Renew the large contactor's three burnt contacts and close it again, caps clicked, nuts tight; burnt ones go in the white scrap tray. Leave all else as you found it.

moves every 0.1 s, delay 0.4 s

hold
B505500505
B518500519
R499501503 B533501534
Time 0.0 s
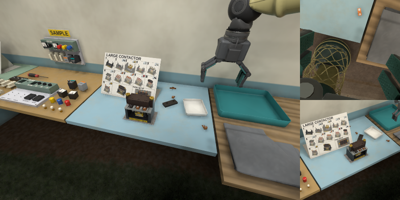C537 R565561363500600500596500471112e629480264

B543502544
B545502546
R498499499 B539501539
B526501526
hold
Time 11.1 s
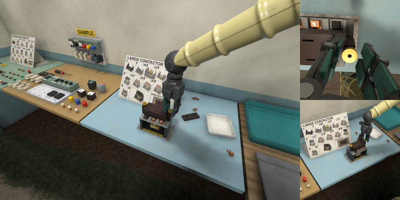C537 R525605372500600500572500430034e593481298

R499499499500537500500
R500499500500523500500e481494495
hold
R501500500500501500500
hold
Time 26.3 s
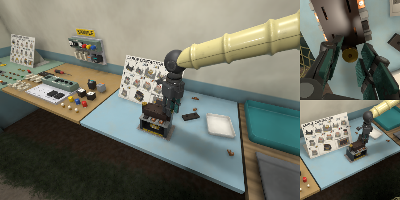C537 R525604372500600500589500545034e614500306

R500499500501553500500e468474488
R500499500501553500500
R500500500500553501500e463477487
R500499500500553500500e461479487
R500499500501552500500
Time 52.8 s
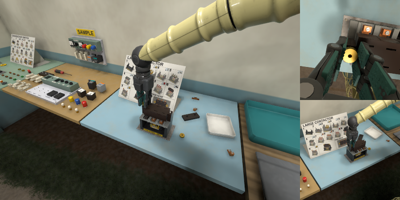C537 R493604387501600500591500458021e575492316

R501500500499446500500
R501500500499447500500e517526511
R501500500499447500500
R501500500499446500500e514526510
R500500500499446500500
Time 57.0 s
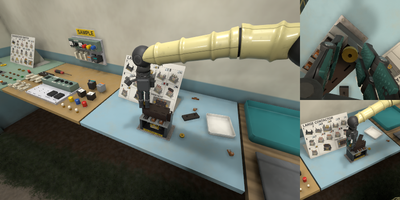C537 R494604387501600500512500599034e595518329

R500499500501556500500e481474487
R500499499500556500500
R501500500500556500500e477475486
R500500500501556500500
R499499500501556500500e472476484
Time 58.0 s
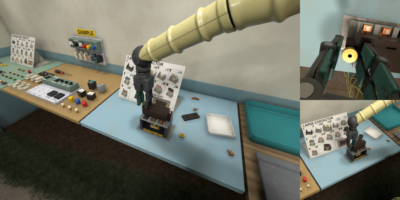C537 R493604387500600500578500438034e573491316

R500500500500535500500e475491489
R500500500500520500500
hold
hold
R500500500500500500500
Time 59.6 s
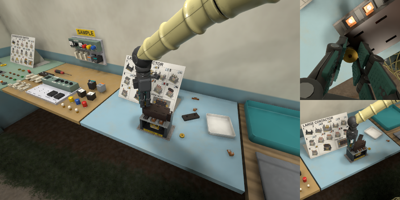C537 R493605387501600500534500406021e558483309

R500500500499444500500
R500500500498444500500e527528516
R500500500499444500500
R500500499499445500500e523528513
R500500499499446500500
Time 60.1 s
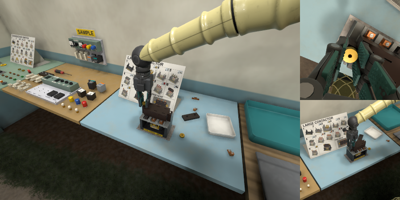C537 R493604387501600501599499487021e578495318

R500500500499446500500e517526511
R500500500499446500500
R500500500499447500500e514525510
R500500500499447500500
R500500500499447500500e511524509
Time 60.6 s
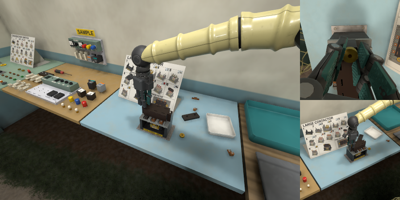C537 R493604386501600501559499580021e590509325

R500499500499448500500
R500499500499448500500e508521507
R500499500499449500500e507522507
R500499500499449500500
R500499500499448500500e504518506
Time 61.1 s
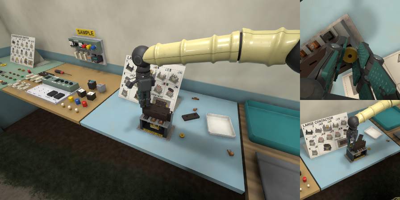C537 R493604387500600501463500593021e597522330

R500499500499448499500e504519506
R499499500499448499500
R499499500499449500500e502515505
R499499500500456500500e503515504
R499499500500464500500
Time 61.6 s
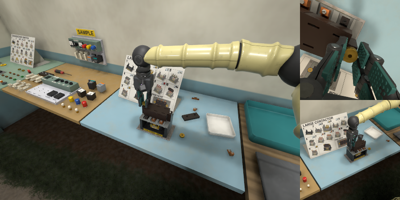C537 R493604387500600500402500520021e601533334

R499499500500478500500
hold
hold
R499499499500506500513e499501501
R499499499500515500500
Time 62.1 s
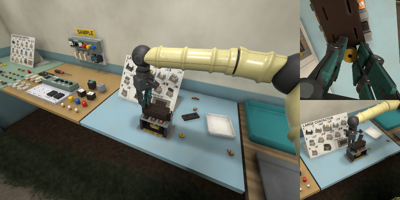C537 R493604387500600500418500443021e602541336

R499499500500530500500e498491498
R500500500500544500500e497487497
R500500500500550500500e497485496
R500500499501551500500e497484495
R500500499501551500500
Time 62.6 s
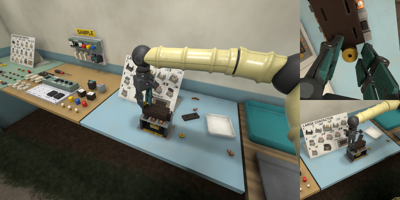C537 R493604387500600500411500454034e602541336

R500500500500551500500e495483495
R500499500500551500500
R500500500500551500500e494482494
R500499500501552500500e494483494
R500500500501552500500
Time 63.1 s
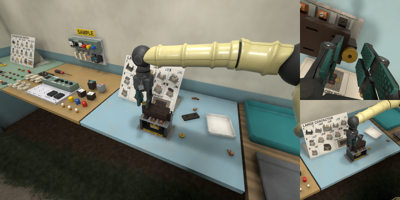C537 R493604387500600500411500546034e600532334

R500500500500553500500e491479493
R499499499500554500500
R500499500501554500500e489478491
R500499500501554500500
R500500500500553500500e486477490
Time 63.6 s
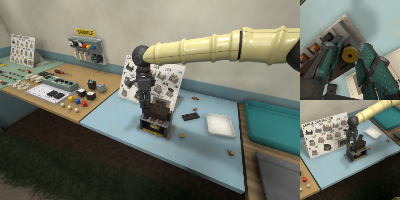C537 R493604387500600500491500600034e596521330

R500499500500554500500
R500500500501555500500e483475488
R500499499501556500500
R500499500500556500500e478475486
R500499500500556500500
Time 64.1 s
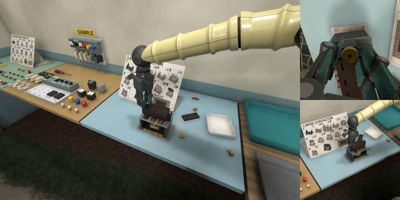C537 R493604387500600500581500558034e589509325

R500500500501556500500e473475485
R500499500501556500500
R500500500501557501500e468477483
R500500499500556500500
R500499499500555500500e464481483
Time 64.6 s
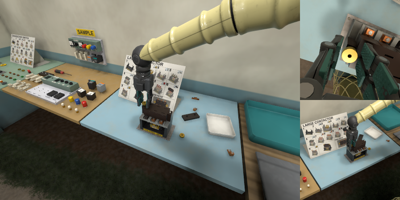C537 R494604386501600499590499457034e577495318

R500499500501546500500
R500500500501536500500
R500499500500520500500
R500499500
hold
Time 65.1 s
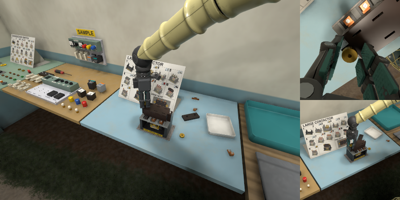C537 R494604387500600500506500400034e559483308

hold
hold
hold
hold
R499500500
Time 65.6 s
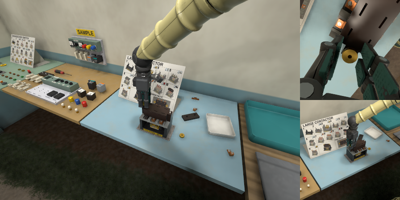C537 R494604386500600500481500402034e551479305

hold
hold
hold
R500500500500495500483e508502503
R500500500500486500500e514505506
R501500500500468500500
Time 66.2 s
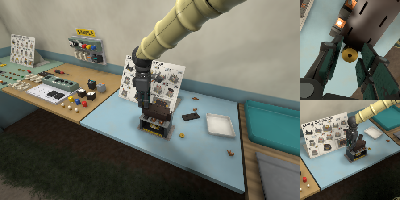C537 R493604387500600500481500402034e551480305

R500500499500452500500e534515515
R500500499499444500500
R500500499499443500495e539523519
R500500499499443500500
R500500500499444500500e534527518
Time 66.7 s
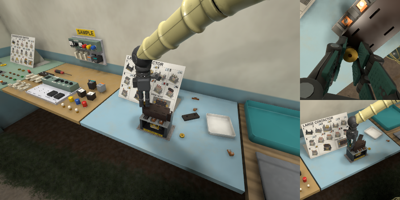C537 R493604387500600500516500401021e556481307

R500500499499443500500
R500500499499444500500e529528516
R500500499499444500500
R499500499498443500500e523529515
R499500499499445500500
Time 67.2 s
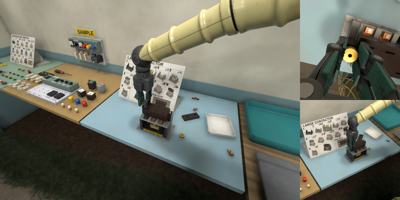C537 R493604386501600501595500468021e576493317

R499500499499446500500e518527512
R499500499499446500500
R499500499499447500500e514526511
R499500499499446500500
R499500499499447500500e511524509
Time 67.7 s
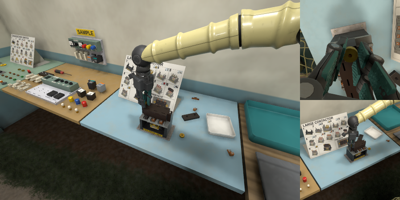C537 R493604386500600500573499568021e589507324

R499500499499447500500
R499500499499448500500e509523508
R499500499499448500500
R499500499498448500500e507521507
R499500499499449500500
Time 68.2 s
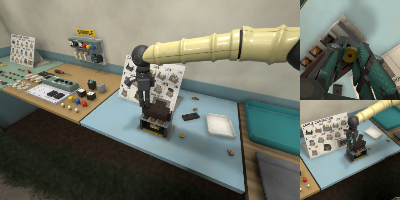C537 R493603387501600501480499598021e596521330

R499500499499449500500e505520506
R499500499499449500500
R499500499499448500500e504518505
R499500499499449500500e504518505
R499500499499456500500
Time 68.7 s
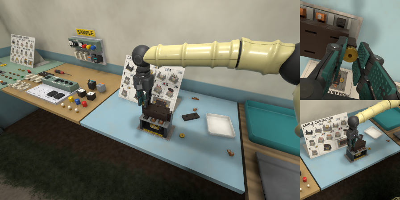C537 R493604387500600501407500537021e600531333

R499500499499466500500e500512504
R499500499499480500500
R499500499499493500500
hold
hold
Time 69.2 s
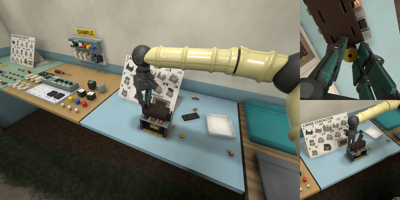C537 R493603387500600500414500450021e602540336

R500500500500500500500
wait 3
R499500499500506500513
R499500499500515500500
R499500499500530500500e498492498
R499499499500545500500e498489497
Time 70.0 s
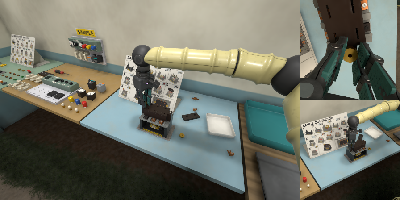C537 R493603387500600500420500440021e602542336

R500500500500550500500
R500500500500552500500e496484496
R500499500501552500500
R500500500501552500500e496483495
R500499500500551500500
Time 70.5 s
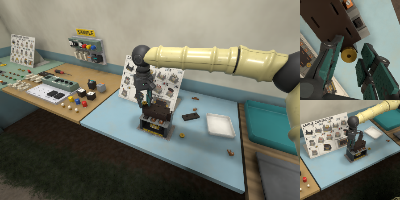C537 R493603386500600500402500480034e602538335

R500500500500552500500e495483494
R501499500501552500500
R500500500501551500500e493481493
R500499500500551500500
R500500500500551500500e491480493
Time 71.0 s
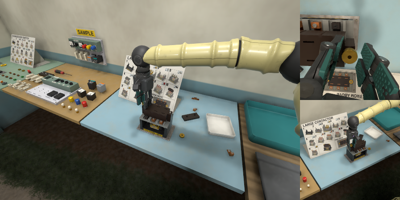C537 R493604386500600500429500571034e599529333

R500499500501553500500
R500499499501554500500e489478491
R500499499500554500500
R500500500500554501500e485477490
R500499501501554500500
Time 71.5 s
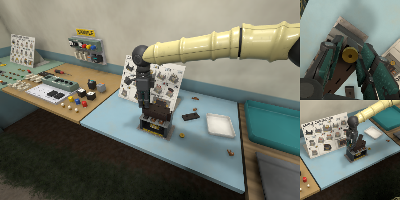C537 R493604386500600500521500598034e595518329

R500499500500554500500e481476488
R499499499500554500500
R500500500501554500500e478476487
R500499500501554500500
R500499500500555501500e473477485
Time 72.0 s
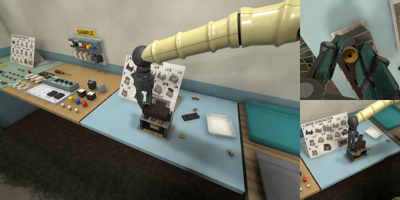C537 R493604386500600500595500531034e586504323

R500499500500555500500e470478484
R500500500501554500500
R500500500501550500500e469481484
R500499499500541500500
R500499500500528500500
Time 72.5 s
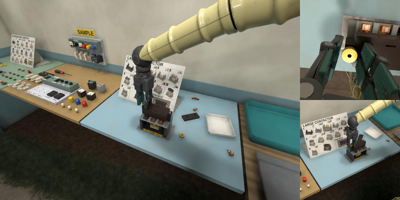C537 R493604386500600500575500434034e573491315

R500500501500512500500
R500500500
R501500500500500500500
hold
R499500499500497500483
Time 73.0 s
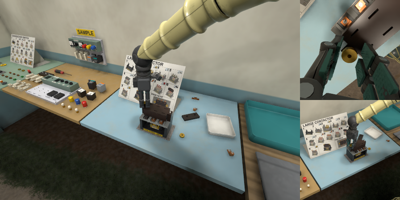C537 R494604386500600500501500400034e557482308

R499500499500491500500e508503503
R500500500500480500500
R501500500500462500500e527513513
R501500499500450500500
R500500500499446500500e535522517
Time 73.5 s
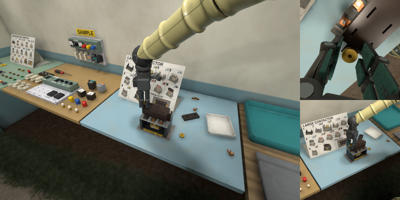C537 R494604386500600500501500400034e557482308

R500500499499446500494e535526518
R500500499499445500500
R500500499499445500500e529526516
R500500499499446500500
R500500499499445500500e524528514
